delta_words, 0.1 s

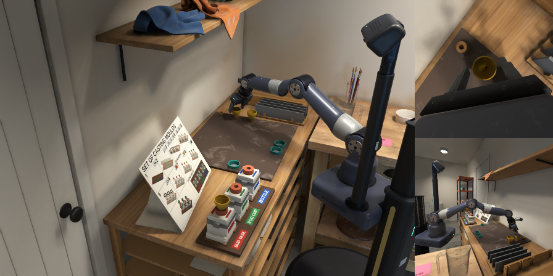R 153 973 2018, -25 88 41, 85 0 53, 72. Base. Camera 1050, 0 50 87, 100 1 0

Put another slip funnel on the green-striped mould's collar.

R right 1 down 5 tipaway 0
